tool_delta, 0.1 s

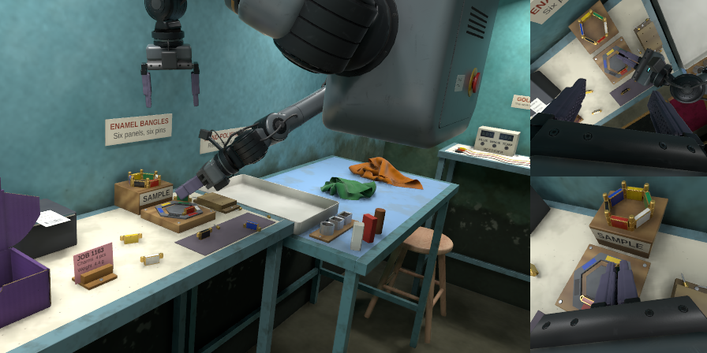R -172 375 1089, -76 64 6, 8 0 100, 7. L -198 143 1044, 8 99 12, 98 -10 18, 94. Base. Camera 436, 3 28 96, 100 -9 0

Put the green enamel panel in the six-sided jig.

R497500503500500500493 L500500500 B500500500
